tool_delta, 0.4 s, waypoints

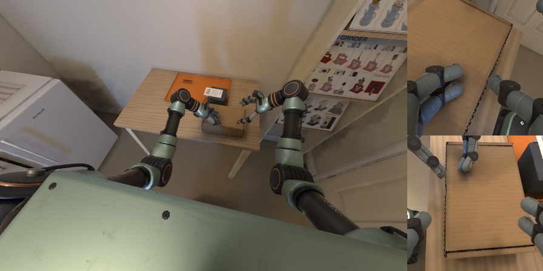R 190 514 456, -62 74 25, 26 -12 96, 95, tips 0 -57 146, 12 56 147, -12 55 147. L 76 570 454, 76 65 1, 17 -18 -97, 27, tips 0 22 146, 12 -21 147, -12 -22 147. Base. Head 12 58. Camera 685, 0 85 53, 100 0 0

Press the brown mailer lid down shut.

R498505481500505500501t500500500i500500500m500501500 L492499506500500500500t500500500i500500500m500500500 B500500500
